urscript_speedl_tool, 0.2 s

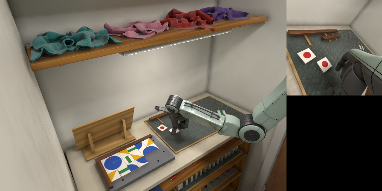R 153 708 835, -8 99 -11, 56 14 82, 34, tips 20 19 134, 21 93 136, 8 52 90, -14 48 79. Camera 769, -3 48 88, 100 6 0

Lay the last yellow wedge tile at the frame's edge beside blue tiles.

speedl(in_tool([-0.124, 0.259, -0.036, -0.13, 0.01, -0.15]), a=5)
rq_move(178)
set_thumb([0.000, 0.000, 0.000])
set_index([0.000, 0.000, 0.000])
set_middle([0.000, 0.000, 0.000])
set_ring([0.000, 0.000, 0.000])
